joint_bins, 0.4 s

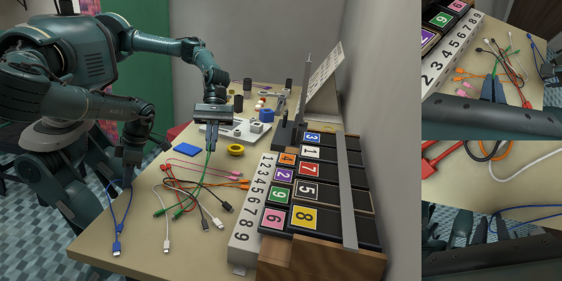R joints 100 57 -124 129 89 -77 46, 281 -247 16, -24 -11 -96, 40 -92 0, 19. L joints 83 7 -93 73 -75 43 -29, 502 -168 105, 4 -70 -71, -100 -6 0, 3. Torso joints 345. Base. Camera 637 -912 503, -16 88 -45, 98 18 1

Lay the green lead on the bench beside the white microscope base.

128 128 128 128 128 128 128 0 128 128 128 128 128 128 128 0 128 128 128 128
